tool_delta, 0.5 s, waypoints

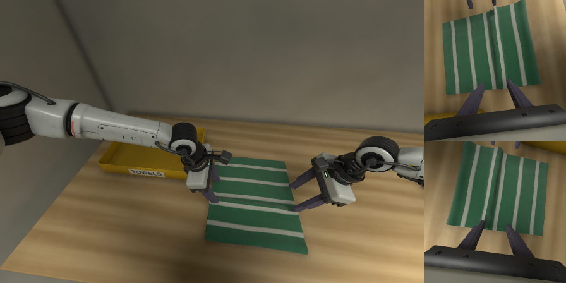R 274 510 258, -26 96 12, 12 -9 99, 64. L 10 508 284, 29 96 5, -12 9 -99, 64. Base. Head 6 45. Camera 1370, 0 70 71, 100 0 0

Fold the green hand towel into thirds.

R506512479503500501500 L505486480497500499500 B500500500
